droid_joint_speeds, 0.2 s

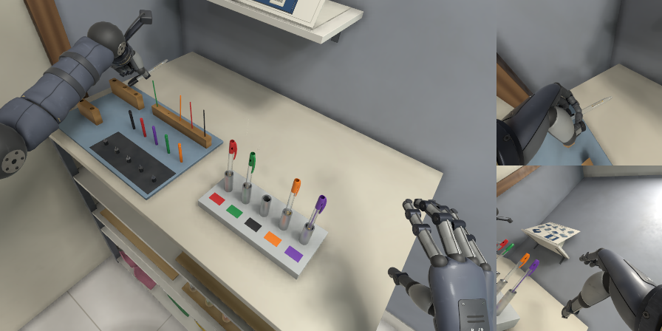R joints 10 60 -38 94 26 37 29, 542 -253 181, 68 60 -42, 32 28 91, 96, tips 15 -12 123, 21 106 124, 4 106 125, -13 107 122, -28 104 102. L joints 31 17 12 71 -12 -64 70, 666 494 89, 46 -12 -88, -25 -97 0, 0, tips 17 -39 105, 19 -50 107, 7 -45 64, -10 -42 57, -21 -41 52. Torso joints 816. Base. Camera 214 -182 553, 58 38 -72, 61 -79 8

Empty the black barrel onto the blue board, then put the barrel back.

[0.00, 0.00, 0.00, 0.00, 0.00, 0.00, 0.00, 0.00, 0.000, 0.000, 0.000, 0.000, 0.000, 0.000, 0.000, 0.000, 0.000, 0.000, 0.000, 0.000, 0.000, 0.000, 0.000, 0.41, 0.02, -0.25, -0.48, -0.26, -0.44, -0.15, 1.00, 0.000, 0.000, 0.000, 0.000, 0.000, 0.000, 0.000, 0.000, 0.000, 0.000, 0.000, 0.000, 0.000, 0.000, 0.000, 0.000, 0.000, 0.000, 0.00]
